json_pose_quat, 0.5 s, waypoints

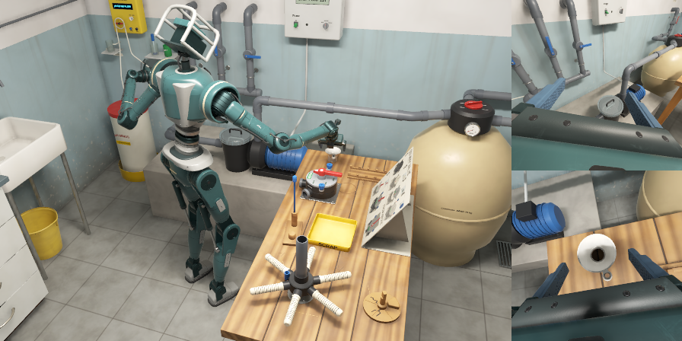R 620 -373 874, 48 29 -83, 52 -85 0, 110. L 213 536 1143, 97 -11 -20, -16 -94 -28, 110. Base. Camera -939 -1648 2058, 53 65 -55, 76 -65 -4
{"right": {"position": [0.620, -0.373, 0.874], "rotation": [0.080, -0.920, -0.258, -0.284], "gripper": 0.110}, "left": {"position": [0.213, 0.536, 1.143], "rotation": [0.058, -0.758, 0.156, -0.630], "gripper": 0.110}, "base": [0.000, 0.000, 0.000]}

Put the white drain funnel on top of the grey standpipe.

{"right": {"position": [0.647, -0.356, 0.828], "rotation": [0.079, -0.921, -0.254, -0.285]}}
